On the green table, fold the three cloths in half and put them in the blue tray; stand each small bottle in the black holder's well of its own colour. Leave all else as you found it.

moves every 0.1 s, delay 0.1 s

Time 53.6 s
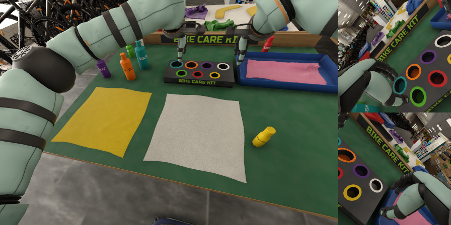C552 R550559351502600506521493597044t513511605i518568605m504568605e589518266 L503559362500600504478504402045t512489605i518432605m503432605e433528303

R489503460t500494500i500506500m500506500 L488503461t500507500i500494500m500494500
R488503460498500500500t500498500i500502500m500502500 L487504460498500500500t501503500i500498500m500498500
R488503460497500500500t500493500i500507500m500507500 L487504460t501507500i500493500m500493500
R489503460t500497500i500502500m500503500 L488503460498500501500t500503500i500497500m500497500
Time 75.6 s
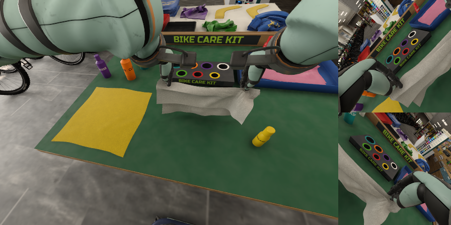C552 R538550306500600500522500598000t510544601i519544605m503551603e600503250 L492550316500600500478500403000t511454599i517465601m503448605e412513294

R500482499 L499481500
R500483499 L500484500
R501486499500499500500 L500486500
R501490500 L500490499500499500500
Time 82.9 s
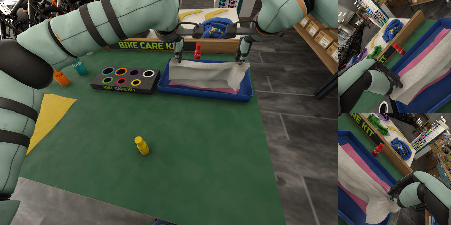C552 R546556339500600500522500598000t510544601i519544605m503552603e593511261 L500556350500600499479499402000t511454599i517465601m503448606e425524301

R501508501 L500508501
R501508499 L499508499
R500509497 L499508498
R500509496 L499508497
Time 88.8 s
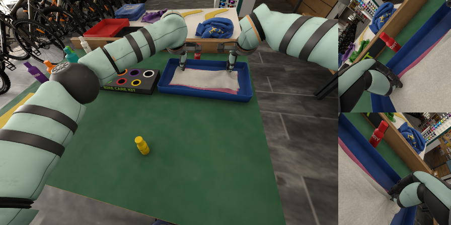C552 R551578361498600492522508597000t509543601i518545605m503552605e579528273 L505579371499600492478492403000t511455599i518462602m503448606e442538304

R500498499502500499500t505485503i499506500m500500501 Lt503521506i501485504m501501499
R500498499t501489501i500507500m500506500 L500497500502500500500t503518503i499484502m500495500
R500497500501500500500t500498500i500502500m500502500 Lt501503500i499492501m500499500
R500496501503500500500t499496500i501506501m500507500 L500496501503500499500t500504499i498488499m500493500
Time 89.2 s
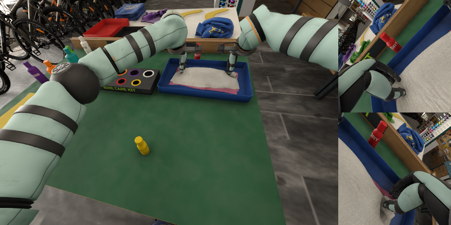C552 R551578361499600494522506597016t514524605i517553605m503552606e579528273 L505579371498600494478494403018t513477605i518446606m504447605e442538304

R500494501504500499500t499499500i500502500m500503500 L501494502504500499500t499498499i499496499m500498500
R501491502504500499500t500496500i500505500m500505500 L501490502504500499500t499503500m500495500
R501488502504500499500t500499500i500501500m500501500 L500487502504500499500i501502500
R500486500504500499500t500497500i500503500m500503500 L500485501504500499500t500503500m500497500
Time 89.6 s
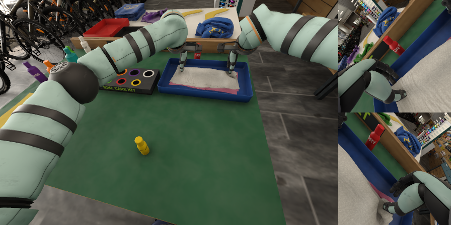C552 R552576363500600499522501597024t513521605i518558605m503558605e580527272 L505576373499600499478499402027t513479605i517437605m504442605e441538304

R500485499503500499500 L500483499503500499500t500503500i501501500m500497500
R500481496502500500500t500496500i500503500m500503500 L499480496t500503500i500499500
R498478493t500498500 L499477493501500500500m500498500
R497475490t500496500i500504500m500504500 L498474490t500503500i500497500m500497500
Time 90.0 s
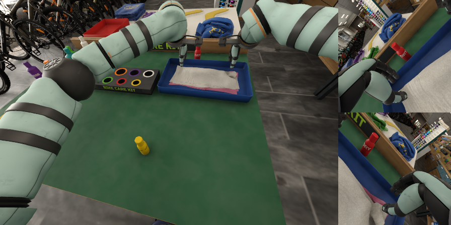C552 R552570363501600503522497597030t513518605i518561605m503561605e581524271 L505570373501600503478503402032t512483605i518439605m503438605e440535304

R498474489t500498500i500502500m500502500 L497474489i500498500m500498500
R498478491t500497500i500503500m500503500 L498479491t500503500i500497500m500497500
R499485493 L498485493
R499492496 L499492496i500499500m500499500
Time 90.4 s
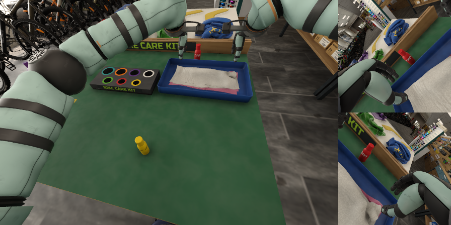C552 R551560360501600503522497597036t512515605i518564605m503564606e583518269 L505560370501600504478504403037t512485605i518436605m503436605e438530304

hold
hold
hold
hold
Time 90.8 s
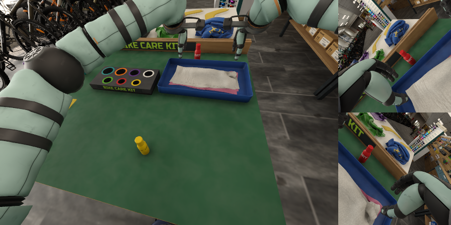C552 R551558359501600503522497597039t512514605i518565605m503565606e583517269 L504558369501600503478503403040t512486605i518435605m503434606e438529303

hold
R500498498
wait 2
R500500498t500501500i500499500m500498500
R500503497t500504500i500497500m500497500
R501506496t501505499m500498499
R501508496499500500500t501515497i500491498m500496498
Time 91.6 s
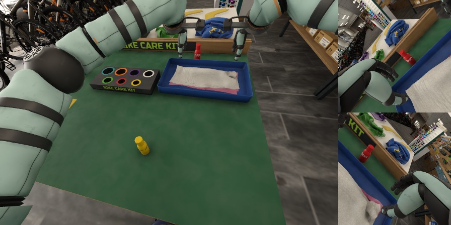C552 R551559358501600503522497597036t512515605i518564605m503564606e583517269 L504558369501600503478503403040t512486605i518435605m503434606e438529303

R501508496t500504500i500496500m500495500
R501508496t500502501i500496501
R501508496499500500500t500500501i500498501m500497501
R501509496t500502500i500495500m500495500
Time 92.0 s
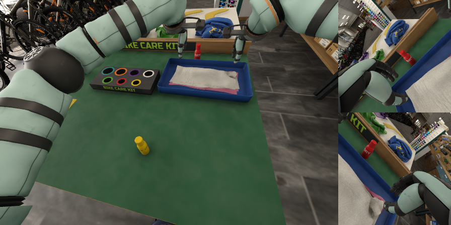C552 R551563357501600502522498598023t513523604i518558605m503559605e585519268 L504558369501600503478503403040t512486605i518435605m503434606e438529303

R500509496t500504500i500494500m500495500
R500509496499500501500i500494500m500495500
R501509496t500503500i500494500m500495500
R501509497t500504500m500495500
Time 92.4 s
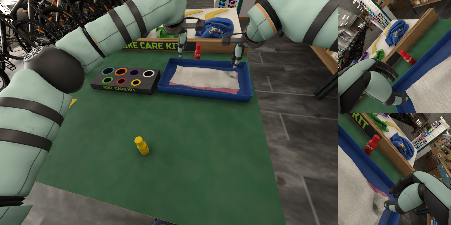C552 R551568356500600501522499598014t513526604i518552606m503554605e586521268 L504558369501600503478503403040t512486605i518435605m503434606e438529303

R500510498t500504500m500496500
R500511499t500502499i500497499m500499499
R501511499t500509497i500493497m500497498
R501511499t500501500i501500500m500499500e498513504
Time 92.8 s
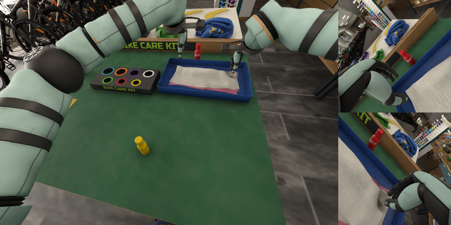C552 R552573356500600500522500598006t513529604i518548605m503549605e587523269 L504558369501600503478503403040t512486605i518435605m503434606e438529303

R501510501t500502500i500499500m500499500e496514506
R501508503t501508497i499495498m500497499
R503505506t502517493i499488495m500494498
R504500508t501508497i499494498m500497499
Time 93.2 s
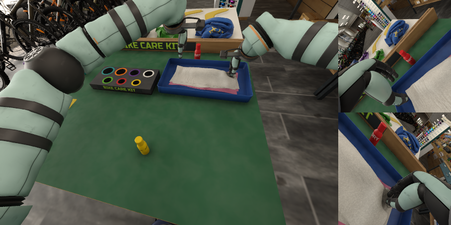C552 R552578357500600500522500598000t513534603i518544604m503547604e587527269 L504558369500600503478503403040t512486605i518435605m503434606e438529303

R503499507t501503499i500496499
R502499507t500493503i500506502m500504502 L499498498
R503499508
R503499508i500506501
